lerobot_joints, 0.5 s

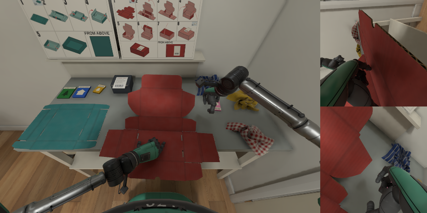R joints 41 49 -43 106 46 -83 40, 490 -223 913, -24 0 -97, 97 -1 -24, 30, tips 16 16 107, 16 78 108, 6 44 75, -10 40 66, -21 39 59. L joints 2 47 -54 122 -16 -24 -23, 359 41 811, 83 -1 -56, 1 100 1, 69, tips 14 9 122, 15 -107 123, 6 -44 75, -10 -41 66, -21 -39 59. Torso joints 308. Base. Head 0 45. Camera 107 0 1362, 66 0 -75, 0 -100 0
{"right_j1.pos": 41.5, "right_j2.pos": 49.3, "right_j3.pos": -42.8, "right_j4.pos": 106.1, "right_j5.pos": 45.8, "right_j6.pos": -82.9, "right_j7.pos": 40.3, "right_grip.pos": 31, "right_thumb_x.pos": 15.8, "right_thumb_y.pos": 15.6, "right_thumb_z.pos": 107.0, "right_index_x.pos": 16.1, "right_index_y.pos": 77.9, "right_index_z.pos": 107.7, "right_middle_x.pos": 6.2, "right_middle_y.pos": 43.7, "right_middle_z.pos": 74.6, "right_ring_x.pos": -9.8, "right_ring_y.pos": 40.3, "right_ring_z.pos": 66.2, "right_little_x.pos": -20.9, "right_little_y.pos": 38.7, "right_little_z.pos": 59.2, "left_j1.pos": 1.7, "left_j2.pos": 46.9, "left_j3.pos": -54.1, "left_j4.pos": 121.9, "left_j5.pos": -15.9, "left_j6.pos": -24.2, "left_j7.pos": -22.9, "left_grip.pos": 72, "left_thumb_x.pos": 14.3, "left_thumb_y.pos": 9.1, "left_thumb_z.pos": 122.5, "left_index_x.pos": 14.7, "left_index_y.pos": -106.7, "left_index_z.pos": 123.2, "left_middle_x.pos": 6.1, "left_middle_y.pos": -43.6, "left_middle_z.pos": 74.5, "left_ring_x.pos": -9.9, "left_ring_y.pos": -40.6, "left_ring_z.pos": 66.4, "left_little_x.pos": -20.9, "left_little_y.pos": -39.1, "left_little_z.pos": 59.5, "t1.pos": 308.3, "forward.pos": 0.0, "left.pos": 0.0, "turn_left.pos": 0.0, "pan.pos": 0.0, "tilt.pos": 45.1}

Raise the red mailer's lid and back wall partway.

{"right_j1.pos": 30.4, "right_j2.pos": 59.0, "right_j3.pos": -40.6, "right_j4.pos": 113.7, "right_j5.pos": 41.9, "right_j6.pos": -71.0, "right_j7.pos": 43.8, "right_grip.pos": 31, "right_thumb_x.pos": 15.8, "right_thumb_y.pos": 15.3, "right_thumb_z.pos": 107.3, "right_index_x.pos": 16.1, "right_index_y.pos": 77.9, "right_index_z.pos": 107.7, "right_middle_x.pos": 6.2, "right_middle_y.pos": 43.7, "right_middle_z.pos": 74.7, "right_ring_x.pos": -9.9, "right_ring_y.pos": 40.4, "right_ring_z.pos": 66.0, "right_little_x.pos": -20.6, "right_little_y.pos": 38.8, "right_little_z.pos": 59.1, "left_j1.pos": 2.0, "left_j2.pos": 46.6, "left_j3.pos": -54.4, "left_j4.pos": 121.3, "left_j5.pos": -15.6, "left_j6.pos": -24.6, "left_j7.pos": -23.1, "left_grip.pos": 70, "left_thumb_x.pos": 18.8, "left_thumb_y.pos": 8.6, "left_thumb_z.pos": 122.7, "left_index_x.pos": 18.8, "left_index_y.pos": -103.2, "left_index_z.pos": 124.0, "left_middle_x.pos": 6.1, "left_middle_y.pos": -42.9, "left_middle_z.pos": 74.6, "left_ring_x.pos": -9.9, "left_ring_y.pos": -40.7, "left_ring_z.pos": 66.5, "left_little_x.pos": -21.3, "left_little_y.pos": -38.3, "left_little_z.pos": 59.6, "t1.pos": 308.1, "forward.pos": 0.1, "left.pos": 0.1, "turn_left.pos": 0.0, "pan.pos": 0.0, "tilt.pos": 45.1}
